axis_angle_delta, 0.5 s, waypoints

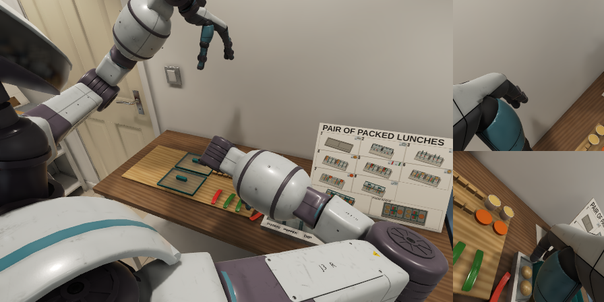R 599 -31 103, 1 -31 -95, 100 -1 2, 59, tips 21 4 153, 22 112 154, 9 55 93. L 720 240 488, 0 0 -100, -100 0 0, 119, tips 22 14 152, 30 -130 154, 6 -130 154. Base. Camera 88 -388 716, 59 57 -57, 66 -75 -6

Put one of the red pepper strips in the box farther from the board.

right position: -0.3 0.4 -8.3; rotation: -0.11 -0.03 -0.99 5.0; gripper: 5.8; thumb: 0.0 0.0 0.0; index: 0.0 0.0 0.0; middle: 0.0 0.0 0.0
left position: 0.0 0.0 0.0
base: 0.0 0.0 0.0
